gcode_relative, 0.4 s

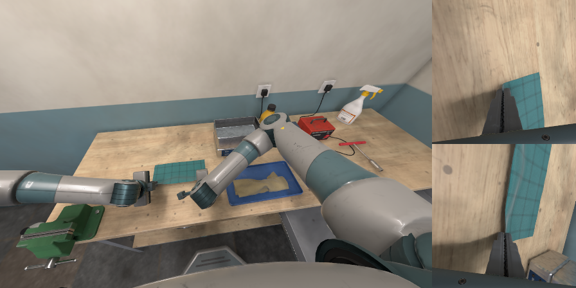R 494 3 921, 64 0 -77, 77 0 64, 2. L 496 244 921, 53 0 -85, 85 1 53, 2. Base. Head -8 48. Camera 134 -9 1582, 66 -9 -75, -14 -99 0

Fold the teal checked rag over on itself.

T1 G91 G1 X2.3 Y-0.5 Z1.3 A0.0 B0.0 C0.0 S17.5
T2 G91 G1 X2.4 Y0.5 Z0.7 A0.0 B0.0 C0.0 S17.4
